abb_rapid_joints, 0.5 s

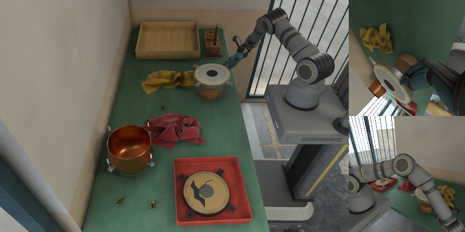R joints 60 66 -22 80 71 94 21, 335 -315 134, 69 70 19, 19 7 -98, 0, tips 15 36 103, 18 46 104, 4 46 104. Torso joints 586. Base. Camera 582 821 945, 1 -69 -73, -100 -1 0
MoveAbsJ [59.5,66.4,-21.9,80.3,70.7,94.3,20.5], vmax, fine, tool0;
g_MoveTo 0.0;
Set_thumb [14.9,36.4,103.3];
Set_index [17.6,46.4,103.5];
Set_middle [3.6,46.1,103.9];
Set_torso [586.4];
Set_base [0.0,0.0,0.0];

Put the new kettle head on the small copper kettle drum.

MoveAbsJ [59.7,65.7,-21.8,80.5,70.5,95.2,20.9], vmax, fine, tool0;
Set_thumb [22.0,79.3,64.0];
Set_index [15.8,15.8,82.1];
Set_middle [4.5,28.6,93.1];
Set_base [0.0,-0.1,0.0];
